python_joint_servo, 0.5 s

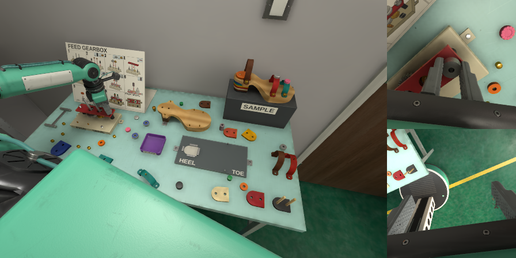R joints 148 61 -120 97 -62 108 -147, 495 -412 522, 0 0 -100, 0 -100 0, 110. L joints 36 88 -56 93 87 -69 -32, 445 640 78, 0 0 -100, -60 -80 0, 23. Torso joints 675. Base. Head 27 52. Camera 121 35 659, 55 28 -79, 46 -89 0
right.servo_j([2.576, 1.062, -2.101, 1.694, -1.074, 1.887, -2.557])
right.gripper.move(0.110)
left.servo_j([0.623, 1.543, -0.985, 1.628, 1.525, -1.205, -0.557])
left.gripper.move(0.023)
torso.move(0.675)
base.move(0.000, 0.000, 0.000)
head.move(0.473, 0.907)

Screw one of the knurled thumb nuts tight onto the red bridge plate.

left.servo_j([0.601, 1.543, -0.965, 1.625, 1.528, -1.204, -1.671])
left.gripper.move(0.014)
base.move(0.000, 0.000, 0.001)
head.move(0.472, 0.907)
